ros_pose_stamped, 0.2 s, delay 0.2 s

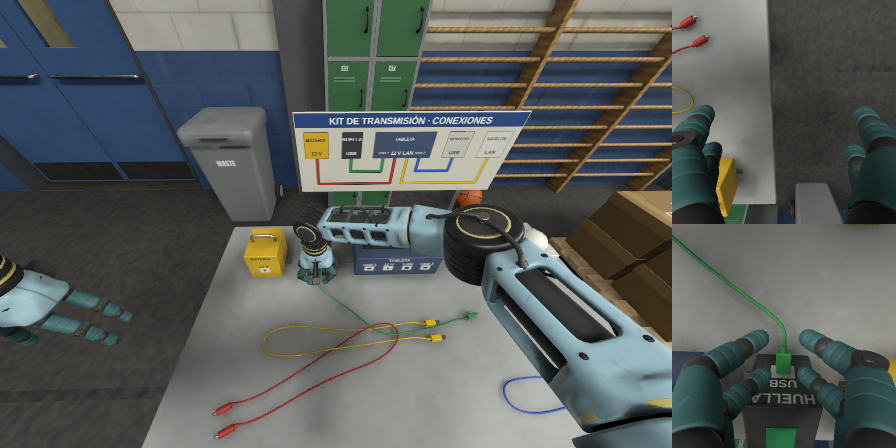R 495 49 81, 5 1 -100, -6 100 1, 24, tips 19 -20 131, 19 20 131, -19 20 131, -19 -20 131. L 286 430 254, 0 0 -100, 0 100 0, 112, tips 19 66 131, 19 -66 131, -19 -66 131, -19 66 131. Base. Camera 135 2 640, 71 -1 -70, -1 -100 0
right_pose: {position: {x: 0.4950, y: 0.0489, z: 0.0809}, orientation: {x: -0.032, y: 0.999, z: 0.004, w: 0.026}}
right_gripper: {position: 0.0241}
right_thumb: {thumb_x: 0.0189, thumb_y: -0.0199, thumb_z: 0.1307}
right_index: {index_x: 0.0186, index_y: 0.0205, index_z: 0.1310}
right_middle: {middle_x: -0.0186, middle_y: 0.0199, middle_z: 0.1312}
right_ring: {ring_x: -0.0186, ring_y: -0.0199, ring_z: 0.1309}
left_pose: {position: {x: 0.2860, y: 0.4296, z: 0.2538}, orientation: {x: 0.001, y: 1.000, z: 0.001, w: 0.001}}
left_gripper: {position: 0.1117}
left_thumb: {thumb_x: 0.0186, thumb_y: 0.0660, thumb_z: 0.1311}
left_index: {index_x: 0.0186, index_y: -0.0660, index_z: 0.1311}
left_middle: {middle_x: -0.0186, middle_y: -0.0660, middle_z: 0.1311}
left_ring: {ring_x: -0.0186, ring_y: 0.0660, ring_z: 0.1311}
base: {forward: 0.0000, left: 0.0000, turn_left: 0.000}

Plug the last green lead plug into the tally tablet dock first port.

right_pose: {position: {x: 0.4836, y: 0.0099, z: 0.0827}, orientation: {x: 0.028, y: 0.999, z: 0.020, w: 0.027}}
right_gripper: {position: 0.0139}
right_thumb: {thumb_x: 0.0189, thumb_y: -0.0159, thumb_z: 0.1307}
right_index: {index_x: 0.0186, index_y: 0.0154, index_z: 0.1311}
right_middle: {middle_x: -0.0186, middle_y: 0.0149, middle_z: 0.1312}
right_ring: {ring_x: -0.0186, ring_y: -0.0159, ring_z: 0.1309}
left_pose: {position: {x: 0.2859, y: 0.4294, z: 0.2539}, orientation: {x: 0.001, y: 1.000, z: 0.002, w: 0.001}}
left_thumb: {thumb_x: 0.0186, thumb_y: 0.0661, thumb_z: 0.1310}
left_index: {index_x: 0.0186, index_y: -0.0661, index_z: 0.1310}
left_ring: {ring_x: -0.0186, ring_y: 0.0661, ring_z: 0.1310}
base: {forward: 0.0002, left: 0.0000, turn_left: 0.000}
